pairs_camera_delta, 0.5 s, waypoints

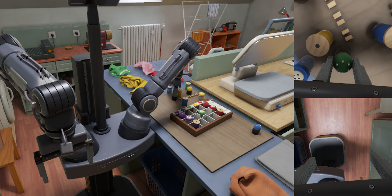R -215 193 574, -4 87 50, -84 24 -49, 110. L 196 -32 1457, -4 87 50, -1 50 -87, 37. Base. Camera 1598, 4 -87 -50

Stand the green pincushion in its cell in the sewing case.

L: position x=+17 y=-41 z=-57 rotation rx=-0.1 ry=+2.7 rz=+1.5 grip=-6 | base forward=+0 left=+0 turn_left=+0.0
